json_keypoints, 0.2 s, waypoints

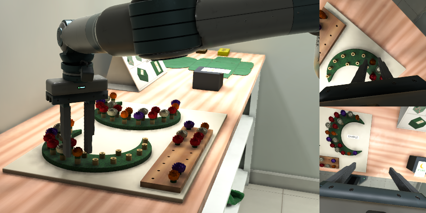R 516 -300 1103, 0 0 -100, 0 -100 0, 128. L 634 329 920, 0 0 -100, 66 75 0, 40. Base. Camera 179 1230 1317, 27 -92 -28, -96 -29 4
{"right": {"points": [516.1, -300.2, 1223.0, 516.0, -226.3, 1102.9, 515.9, -374.3, 1103.1]}, "left": {"points": [633.3, 328.9, 1039.7, 653.3, 351.4, 919.8, 614.2, 306.4, 919.6]}, "base": [0.0, 0.0, 0.000]}

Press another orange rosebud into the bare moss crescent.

{"right": {"points": [516.2, -300.0, 1222.9, 516.0, -226.3, 1102.8, 515.9, -374.3, 1103.1]}, "left": {"points": [629.7, 328.7, 1056.6, 649.5, 351.2, 936.7, 610.4, 306.2, 936.6]}, "base": [-0.1, 0.0, 0.000]}
